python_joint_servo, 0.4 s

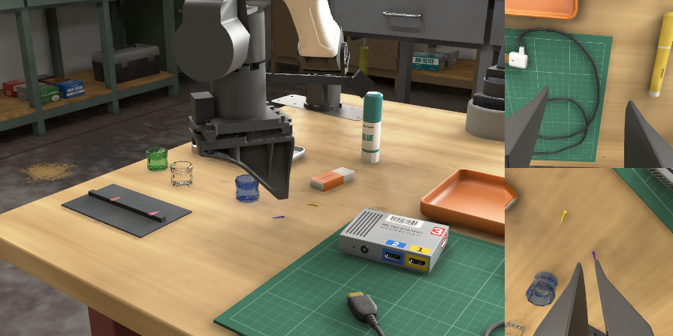R joints 26 52 49 78 89 58, 458 -63 35, 1 2 -100, 53 85 2, 13. L joints 1 27 74 81 91 -1, 400 295 112, -3 1 -100, 5 100 1, 75. Camera 934 341 302, -68 -64 -36, -68 73 -1
right.servo_j([0.449, 0.912, 0.848, 1.363, 1.552, 1.009])
right.gripper.move(0.013)
left.servo_j([0.023, 0.468, 1.288, 1.415, 1.581, -0.023])
left.gripper.move(0.075)

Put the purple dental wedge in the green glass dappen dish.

right.servo_j([0.449, 0.921, 0.864, 1.329, 1.544, 1.010])
